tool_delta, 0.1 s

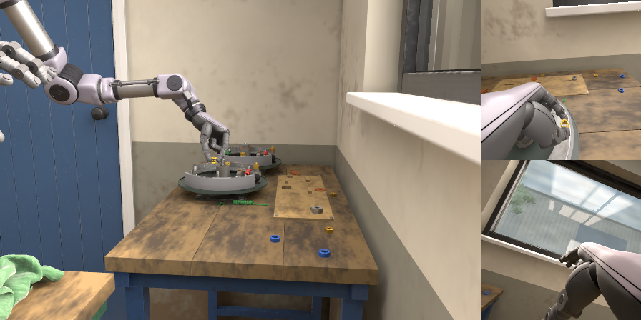R -280 36 556, 72 67 19, 69 -68 -24, 96, tips 15 -12 123, 26 105 124, 5 106 125, -16 106 122, -40 102 103. L -72 223 1197, -4 87 -50, -98 -13 -16, 3, tips 15 -34 124, 21 -57 125, 5 -45 63, -12 -42 56, -28 -40 51. Base. Camera 346, 0 19 98, 100 0 0

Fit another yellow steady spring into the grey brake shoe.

R500500500i500500500 L497489504486496526498t501493498i499507497m500500500r500500500l500500500 B500500500
